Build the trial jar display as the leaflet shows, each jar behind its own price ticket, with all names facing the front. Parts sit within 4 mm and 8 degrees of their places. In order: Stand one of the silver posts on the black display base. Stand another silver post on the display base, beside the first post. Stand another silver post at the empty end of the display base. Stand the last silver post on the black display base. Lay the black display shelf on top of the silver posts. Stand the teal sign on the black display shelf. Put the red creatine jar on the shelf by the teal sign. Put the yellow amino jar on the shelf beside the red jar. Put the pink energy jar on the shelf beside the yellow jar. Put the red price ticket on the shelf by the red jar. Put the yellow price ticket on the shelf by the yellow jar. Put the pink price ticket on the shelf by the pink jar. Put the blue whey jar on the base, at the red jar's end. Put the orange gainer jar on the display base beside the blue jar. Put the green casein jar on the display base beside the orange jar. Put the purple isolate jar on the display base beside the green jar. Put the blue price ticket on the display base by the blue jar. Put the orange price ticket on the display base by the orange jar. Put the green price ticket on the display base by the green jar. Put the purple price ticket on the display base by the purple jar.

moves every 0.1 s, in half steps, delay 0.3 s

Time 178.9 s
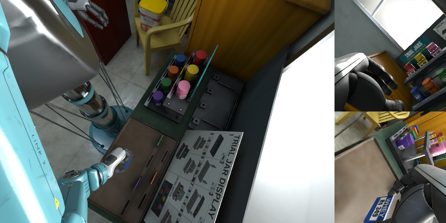C568 R467658259530594484546500589033t515513624i515578625m506543566e469548224 L435622399565574484428567517022t515472625i521435625m504435626e328563418

R508492608e496544528
R514492609
R518494607
R522492606
R526492605
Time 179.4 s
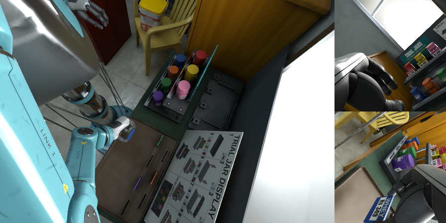C568 R469656289530594484546500589033t515513624i515578625m506543566e467557229 L435622399565574484428567517022t515472625i521435625m504435626e328563418

R532492605
R536492604e513548563
R541492600e518542568
R544492597e520538571
R548492596e520534573
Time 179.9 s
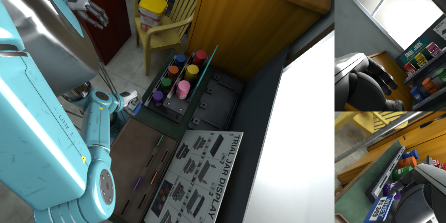C568 R475654317530594484546500589033t515513624i515578625m506543566e466571242 L435622399565574484428567517022t515472625i521435625m504435626e328563418

R550492596e523528577
R554492594
R556492594
R558492593
R558492593
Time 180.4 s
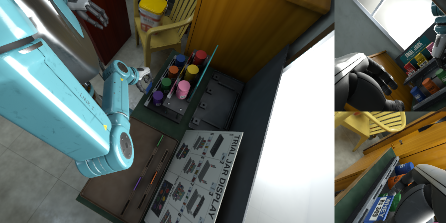C568 R487652344530594484546500589033t515513624i515578625m506543566e471581262 L435622399565574484428567517022t515472625i521435625m504435626e328563418

R558492593
R558492593e528492592
R556496594
R554502588
R545518574
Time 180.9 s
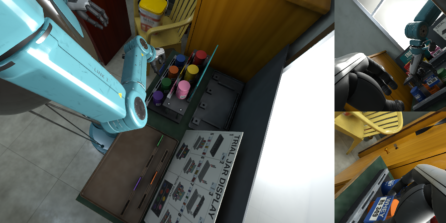C568 R503651369530594484546500589033t515513624i515578625m506543566e477584285 L435622399565574484428567517022t515472625i521435625m504435626e328563418

R534534557
R518540532
R507534510
R502520499
hold
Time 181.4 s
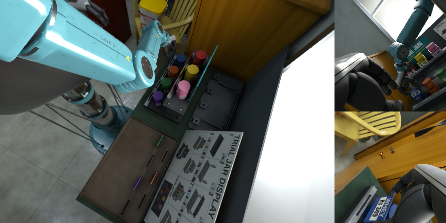C568 R516654391530594484546500589033t515513624i515578625m506543566e480580310 L435622399565574484428567517022t515472625i521435625m504435626e328563418

hold
hold
R500508500
R501514502501498502500
R501516502
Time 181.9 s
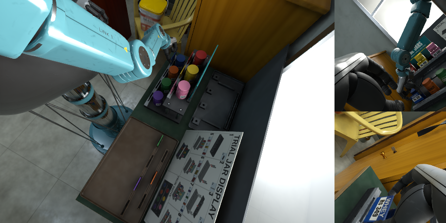C568 R517658392530594485546500589033t515513624i515578625m506543566e478579315 L435622399565574484428567517022t515472625i521435625m504435626e328563418

R500516500
R498516501
R500514500
hold
hold
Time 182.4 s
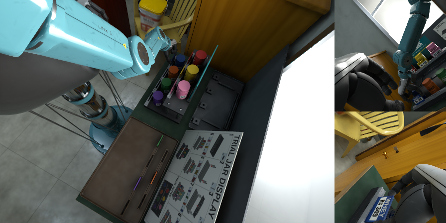C568 R517662392529594485545500589033t515513624i515578625m506543566e477578317 L435622399565574484428567517022t515472625i521435625m504435626e328563418

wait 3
Rt500503500i500497500
Rt501500500i500499500
Rt500499500i500501500
Rt500498500i500502500
Rt500498500i500502500
Rt500497500i500503500
Rt500496500i500505500m500500503
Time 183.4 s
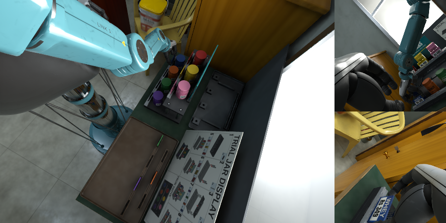C568 R517663392529594485545500589034t515512624i515579625m506543566e477578319 L435622399565574484428567517022t515472625i521435625m504435626e328563418

Rm500500505
Rm500500506
Rm500500505
R501490502i500501500
R501472502m500500502
R498456492
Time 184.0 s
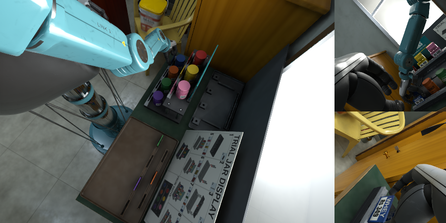C568 R517663392529594485545500589041t515508625i514585625m506543571e477578319 L435622399565574484428567517022t515472625i521435625m504435626e328563418

R492444475
R484444453e523514416
R474456427e518514401
R468470407e507512391
R465482400e499506392
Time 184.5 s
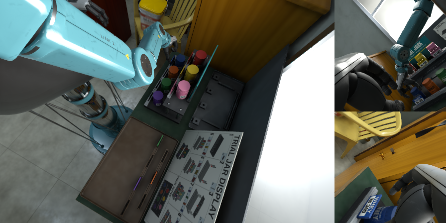C568 R515653389529594485545500589042t515507624i514586625m506543574e480580310 L435622399565574484428567517022t515472625i521435625m504435626e328563418

R465492398e494500397
R464498396e491494400
R464502396e489488403
R465502398e486480406
R467504397e485474410
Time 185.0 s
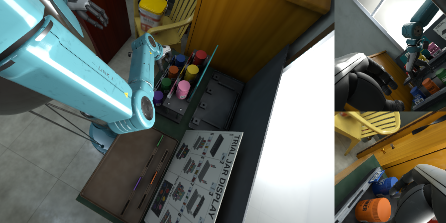C568 R507647364530594485545500589042t515507624i514586625m506543574e481582282 L435622399565574484428567517022t515472625i521435625m504435626e328563418

R471504396e486466412
R472506395498502499500e489460416
R472506395
R476508394
R481510395500500500500
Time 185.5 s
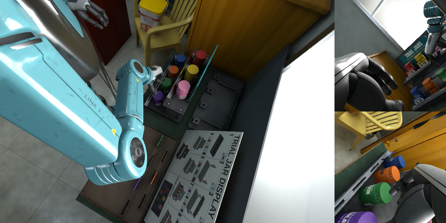C568 R498647336530594485545500589042t515507624i514586625m506543574e478576256 L435622399565574484428567517022t515472625i521435625m504435626e328563418

R485512394
R488514393
R495514393
R497516394e504446465
R499518394e504452472
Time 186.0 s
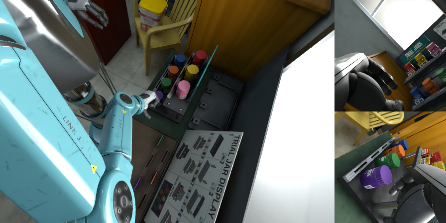C568 R492650308530594485546500589042t515507624i514586625m506543574e475562236 L435622399565574484428567517022t515472625i521435625m504435626e328563418

R501520393e501460477
R504522394e501466481
R504522394e500474487
R505522394
R507522393
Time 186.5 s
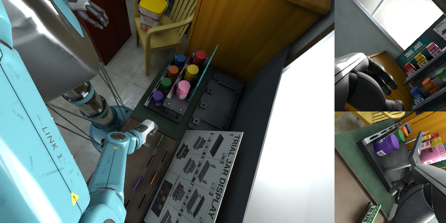C568 R492654282530594485546500589042t515507624i514586625m506543574e475548227 L435622399565574484428567517022t515472625i521435625m504435626e328563418

R505520400
R504518411
R503516428
R503512449
R504508472
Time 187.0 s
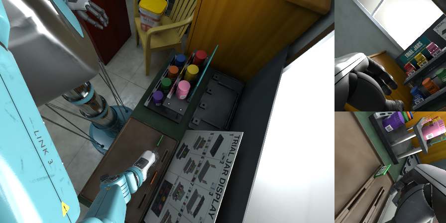C568 R493660251530594485545500589042t515507624i514586625m506543574e475543224 L435622399565574484428567517022t515472625i521435625m504435626e328563418

R501504489
hold
R500500500
hold
R502508499
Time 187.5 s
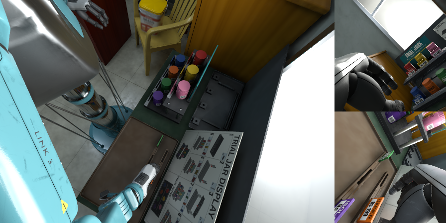C568 R494662242530594485546500589042t515507624i514586625m506543574e473545225 L435622399565574484428567517022t515472625i521435625m504435626e328563418

R501520498499502498500
R501528498
R501530498
R500522500
hold
hold
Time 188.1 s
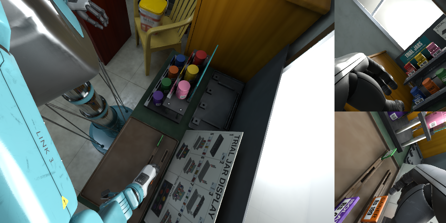C568 R494666241531594484547500588042t515507624i514586625m506543574e471549226 L435622399565574484428567517022t515472625i521435625m504435626e328563418

R500500500t500502500i500497500
Rt500508500i500491500
Rt500511500i500489500
Rt500510500i500495500
Rt500498500i501499500
Rt500501500i501495500m500500499
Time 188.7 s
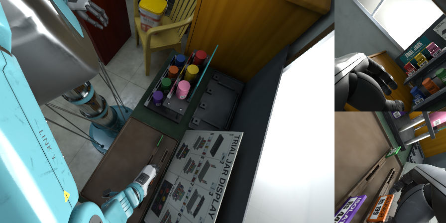C568 R494669241531594484547500588039t515509625i514583625m506543574e470552227 L435622399565574484428567517022t515472625i521435625m504435626e328563418

Rt501502499i501493499m500500497
Rt501505499
Rt501506499i501494499m500500497
Rt500506500m500500497
Rm500500497
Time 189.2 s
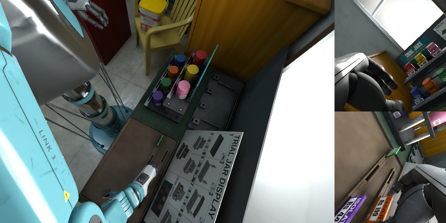C568 R494669241531594484547500588033t515512625i515578625m506543573e470552227 L435622399565574484428567517022t515472625i521435625m504435626e328563418

R500498500m500500497
R500488500
R499476502
R497474518
R495476537
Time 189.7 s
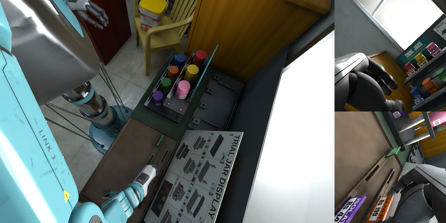C568 R494668241531594484547500588033t515513624i515578625m506543568e470552227 L435622399565574484428567517022t515472625i521435625m504435626e328563418

R491478561
R488478583
R483480595
R483480601
R483480603
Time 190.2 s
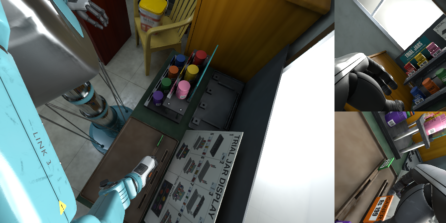C568 R493662251531594484547500588033t515513624i515578625m506543567e473546225 L435622399565574484428567517022t515472625i521435625m504435626e328563418

R483482603
R483484603
R484484605
R484484605e495544526
R485484603
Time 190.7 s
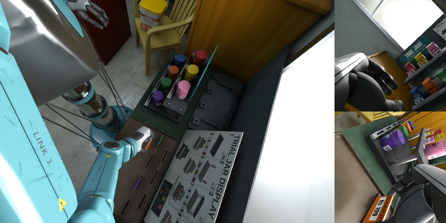C568 R488657279530594484547500588033t515513624i515578625m506543567e471549226 L435622399565574484428567517022t515472625i521435625m504435626e328563418

R488484604
R488486604
R488488604t502505500i500495500m500501499
R492488605
R498492605e496558570
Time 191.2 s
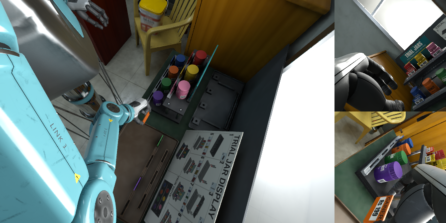C568 R484652307530594484547500588033t515513624i515578625m506543567e468562233 L435622399565574484428567517022t515472625i521435625m504435626e328563418

R507498605
R519504603t499506499
R530508600502498499500
R542512596
R551516591
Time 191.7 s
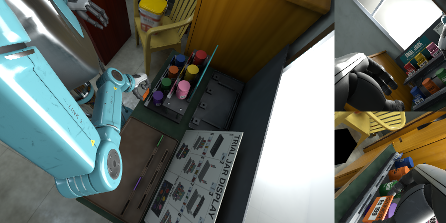C568 R484651335531594484547500588033t517513625i515578625m506544566e466578251 L435622399565574484428567517022t515472625i521435625m504435626e328563418

R558518587e529514587
R560518582
R556518575
R549516565
R535512548
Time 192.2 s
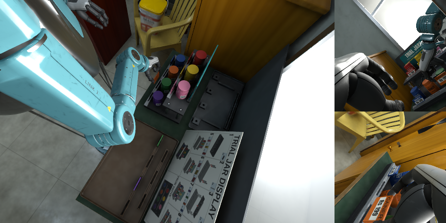C568 R497655360531594484546500589033t516513624i515578625m506544566e470585274 L435622399565574484428567517022t515472625i521435625m504435626e328563418

R524508530
R511504515
hold
hold
hold
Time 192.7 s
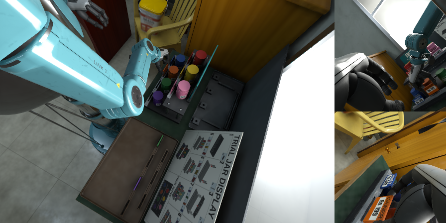C568 R507659373531594484546500589033t516513624i515578625m506544566e474585291 L435622399565574484428567517022t515472625i521435625m504435626e328563418

R502506499501500502500
R504512499
R504514501501498502500
R502514501
R500514500
R498514501
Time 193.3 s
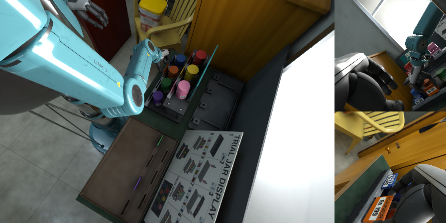C568 R507660373530594485546500589033t516513624i515578625m506544566e474585292 L435622399565574484428567517022t515472625i521435625m504435626e328563418

hold
R500502500
hold
hold
Rt500504500i500495500
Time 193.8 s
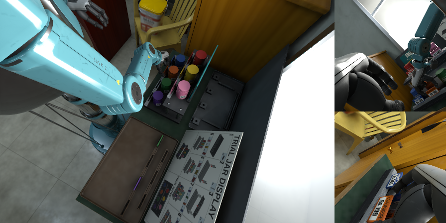C568 R507663374530594485545500589033t516513624i515578625m506544566e473585294 L435622399565574484428567517022t515472625i521435625m504435626e328563418

Rt500501500i500498500
Rt500499500i500501500
Rt500499500
Rt500498500i500502500
Rt500497500i500503500
Rt500495500i500506500m500500501
Rt500497500m500499504
Rm500500505
Rm500500506
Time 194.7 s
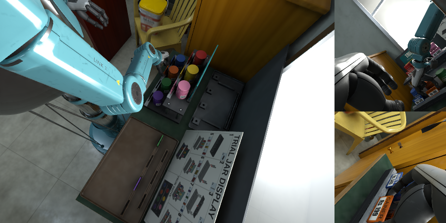C568 R507663374530594485545500589037t515510624i515580626m506544566e474585294 L435622399565574484428567517022t515472625i521435625m504435626e328563418

R500498500i500501500m500500504
R500482500
R499462496m500500501
R495446483m500500501
R488442466e515494447
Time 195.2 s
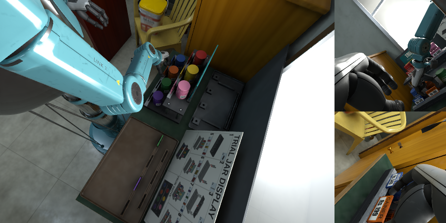C568 R507663374530594485545500589042t515507624i515585626m506544573e474585294 L435622399565574484428567517022t515472625i521435625m504435626e328563418

R478450440e509492426
R468464416e499490408
R463478400498502501500e491484400
R464488396e489478403
R466494395
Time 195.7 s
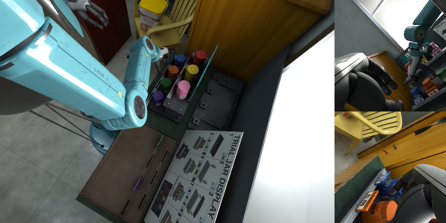C568 R505650366530594486545499589042t515507624i515586626m506544574e476584281 L435622399565574484428567517022t515472625i521435625m504435626e328563418

R468498395
R474502395
R478506394
R484512392
R490516392499500498500
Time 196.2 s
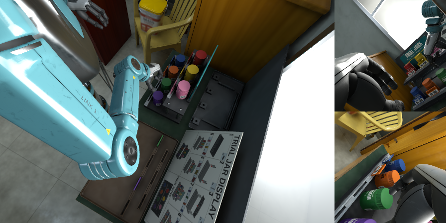C568 R495646339530594485546500589042t515507624i515586626m506544574e473577255 L435622399565574484428567517022t515472625i521435625m504435626e328563419

R499524394e502444445
R510530397
R520536400
R527540402
R528540412
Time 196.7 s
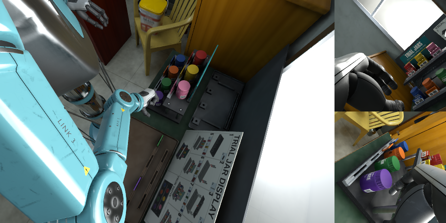C568 R492650310530594485546500589042t515507624i515586626m506544574e472563235 L435622399565574484428567517022t515472625i521435625m504435626e328563419

R525536423
R519526444
R512518463
R507510483
hold
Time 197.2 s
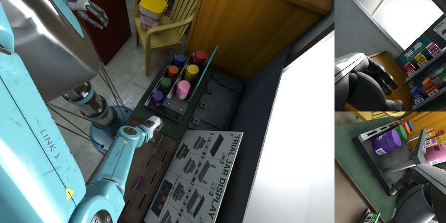C568 R498660286530594485545500589042t515507624i515586626m506544574e470555229 L435622399565574484428567517022t515472625i521435625m504435626e328563418

R500500500
hold
R500502500
R500512500
R501524498500502500500
R501530498
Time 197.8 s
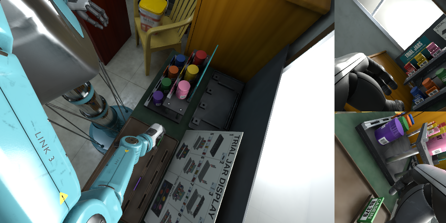C568 R500662281530594485546500589042t515507624i515586626m506544574e469555228 L435622399565574484428567517022t515472625i521435625m504435626e328563418

R502526499e494520514
R501514502
R500504500
hold
Rt499503500i500498500
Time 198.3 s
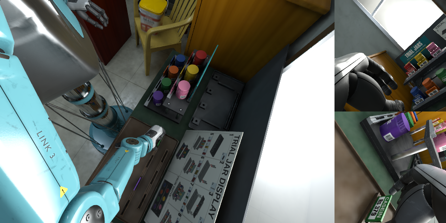C568 R500668280530594484547500589042t515507624i515586626m506544574e466560231 L435622399565574484428567517022t515472625i521435625m504435626e328563418

R500500500t499509500i500492500
Rt500512500i500489500
Rt500503500i500498500
Rt501504500i501496500m500500497
hold
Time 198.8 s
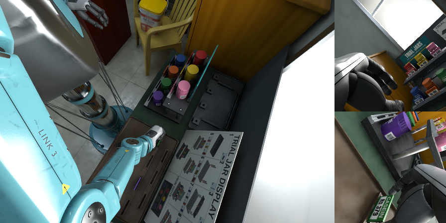C568 R500668280530594484546500589035t515512624i515582626m506544574e466560231 L435622399565574484428567517022t515472625i521435625m504435626e328563418

Rt501505500i501495500m500500497
Rt500506499i500494499m500500497
Rm500500497
Rm500500497
Rm500500497
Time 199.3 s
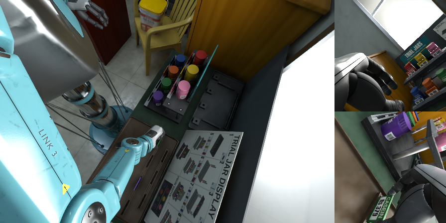C568 R500668280530594484546500589033t515514624i515580626m506544571e466560231 L435622399565574484428567517022t515472625i521435625m504435626e328563418

R500498500
R500486500
R499474502
R493470517
R483470534
R471468557
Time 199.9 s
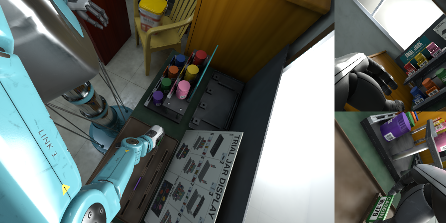C568 R500667280530594484547500589032t515514624i515579625m506544567e467559231 L435622399565574484428567517022t515472625i521435625m504435626e328563418

R462466574
R457466586
R457468592
R459470594e493542531
R462474595e491548538
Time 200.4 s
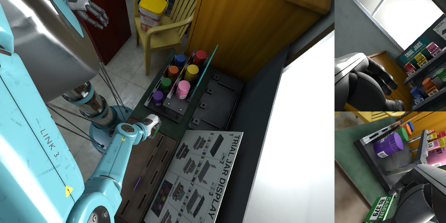C568 R495659292530594484547500589032t515514624i515579625m506544567e469558230 L435622399565574484428567517022t515472625i521435625m504435626e328563418

R469480597e485554548
R478486601e483556560
R495498602e490556570
R514510600
R533518595
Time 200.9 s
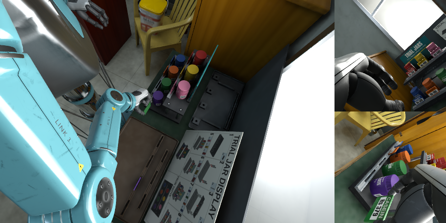C568 R484651317530594484547500589032t515514624i515579625m506544567e466569240 L435622399565574484428567517022t515472625i521435625m504435626e328563418

R544522589
R547524580
R544522568
R533518548
R521512529
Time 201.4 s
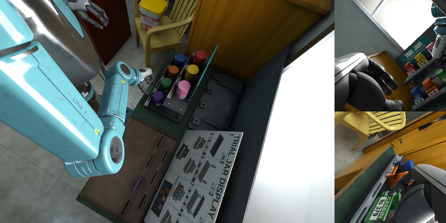C568 R489654343530594484546500589032t515514624i515579625m506544567e466583261 L435622399565574484428567517022t515472625i521435625m504435626e328563418

R510506514
hold
hold
Rt499506500i501495500
hold
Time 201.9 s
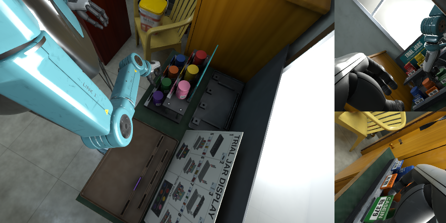C568 R497658355530594484546500589032t515514624i515579625m506544567e468586273 L435622399565574484428567517022t515472625i521435625m504435626e328563418

R502506499500498500500
R504512499502498501500
R504516499
R502516499
R498514501
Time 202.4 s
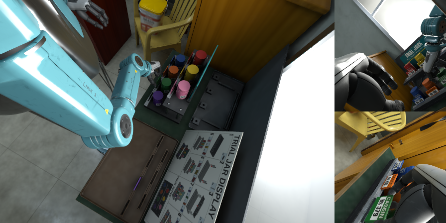C568 R497659355530594485546500589032t514515624i515580625m506544567e468586273 L435622399565574484428567517022t515472625i521435625m504435626e328563418

R498512501
R500508500
hold
hold
Rt501504500i500495500
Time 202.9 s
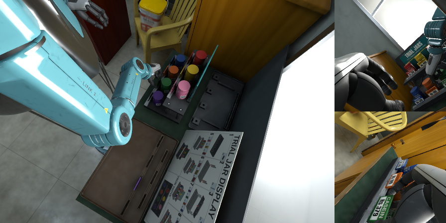C568 R497663355530594485546499589032t514515624i515580625m506544567e468586274 L435622399565574484428567517022t515472625i521435625m504435626e328563418

Rt500501500i500498500
Rt500499500i500501500
Rt500499500i500502500
Rt500498500i500502500
Rt500498500i500503500
Rt500495500i500505500m500500501
Rt501495500i500504500m500500504
Ri500502500m500500506
hold
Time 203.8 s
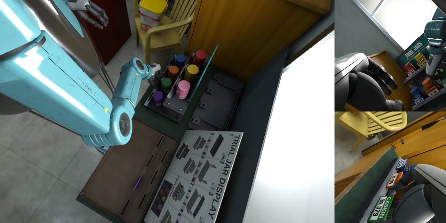C568 R497663355530594486546499589035t514512624i515582626m506544567e468586274 L435622399565574484428567517022t515472625i521435625m504435626e328563418

R500498500m500500504
R500484500e513494494
R499466496e516492485
R493456485
R484454469498500501500
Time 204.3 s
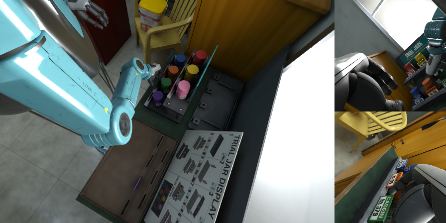C568 R497663355530594486546499589042t515508624i515586626m506544573e468586274 L435622399565574484428567517022t515472625i521435625m504435626e328563418

R476450447
R467452426
R470464407
R475480397
R480494391
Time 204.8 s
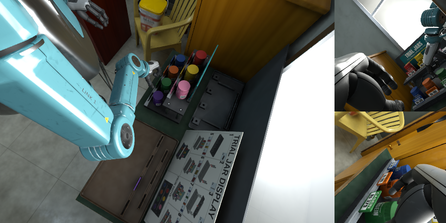C568 R494652348530594485545500589042t515507624i515586626m506544574e470583264 L435622399565574484428567517022t515472625i521435625m504435626e328563418

R483502390e501438420
R486508391e504434430
R488512391e502436439
R488516391
R488518391
